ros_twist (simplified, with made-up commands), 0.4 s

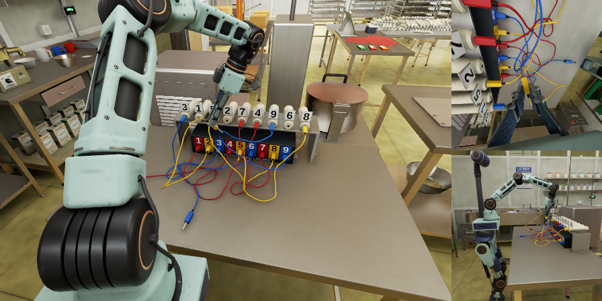R 566 -28 1078, -12 41 -91, -96 -27 1, 14. Base. Camera -110 -181 1465, 79 13 -60, 14 -99 -3

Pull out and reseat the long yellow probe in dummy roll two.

twist: {linear: {x: -0.032, y: 0.018, z: 0.059}, angular: {x: 0.64, y: 0.15, z: -0.16}}
gripper: {position: 0.000}
cmd_vel: {linear: {x: 0.000, y: 0.000}, angular: {z: 0.000}}
